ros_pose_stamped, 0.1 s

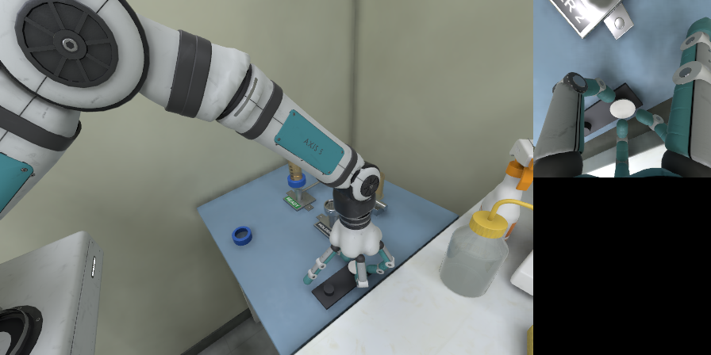R 652 -55 15, 0 -7 -100, 5 -100 7, 43, tips 0 -29 133, 112 -36 130, 17 24 133, -17 24 132, -112 -36 130. Base. Camera 385 -306 538, 30 78 -56, 87 -46 -17
pose: {position: {x: 0.6522, y: -0.0545, z: 0.0150}, orientation: {x: 0.999, y: 0.023, z: 0.000, w: 0.034}}
gripper: {position: 0.0428}
thumb: {thumb_x: 0.0000, thumb_y: -0.0292, thumb_z: 0.1329}
index: {index_x: 0.1117, index_y: -0.0360, index_z: 0.1304}
middle: {middle_x: 0.0172, middle_y: 0.0242, middle_z: 0.1326}
ring: {ring_x: -0.0171, ring_y: 0.0238, ring_z: 0.1324}
little: {little_x: -0.1122, little_y: -0.0362, little_z: 0.1297}
base: {forward: 0.0000, left: 0.0000, turn_left: 0.000}

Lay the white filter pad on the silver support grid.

pose: {position: {x: 0.6524, y: -0.0543, z: 0.0148}, orientation: {x: 0.999, y: 0.023, z: -0.001, w: 0.033}}
gripper: {position: 0.0326}
thumb: {thumb_x: 0.0000, thumb_y: -0.0233, thumb_z: 0.1329}
index: {index_x: 0.1131, index_y: -0.0365, index_z: 0.1289}
middle: {middle_x: 0.0141, middle_y: 0.0201, middle_z: 0.1326}
ring: {ring_x: -0.0141, ring_y: 0.0198, ring_z: 0.1324}
little: {little_x: -0.1121, little_y: -0.0361, little_z: 0.1297}
